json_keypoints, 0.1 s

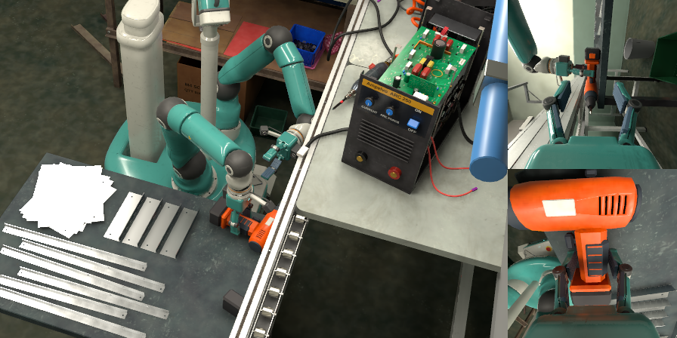R 306 -471 710, 8 -2 -100, -25 -97 0, 53. L 320 -244 707, -33 -94 0, 0 0 -100, 72. Camera 581 -1707 2342, -13 66 -74, 96 27 6
{"right": {"points": [296.5, -468.7, 829.3, 315.4, -435.9, 709.7, 297.2, -506.7, 709.8]}, "left": {"points": [360.3, -131.0, 707.6, 320.4, -244.0, 661.3, 320.4, -244.3, 753.3]}}

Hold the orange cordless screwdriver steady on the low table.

{"right": {"points": [296.2, -469.0, 829.1, 310.9, -452.4, 709.5, 301.1, -490.7, 709.5]}, "left": {"points": [360.3, -131.0, 707.4, 320.4, -244.1, 661.2, 320.4, -244.3, 753.1]}}
